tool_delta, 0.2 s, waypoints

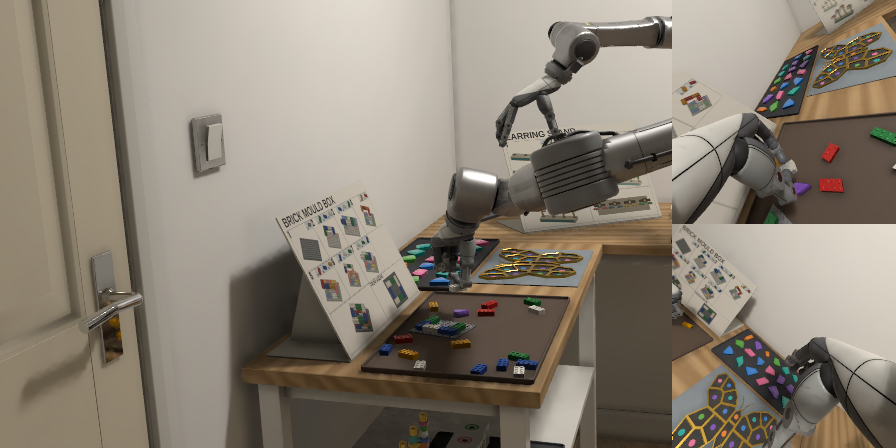R 427 231 2014, 0 100 0, -97 0 23, 104, tips 9 -10 133, 25 112 135, 7 113 135, -11 113 131. L 209 465 1665, 1 100 2, 31 1 -95, 1, tips 18 -38 122, 19 -64 123, 7 -47 72, -11 -44 64. Camera 528, -1 19 98, 100 6 0

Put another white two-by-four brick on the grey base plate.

R500500500500500500500 L480520496501503533499t500496499i500503499m500500500r500500500
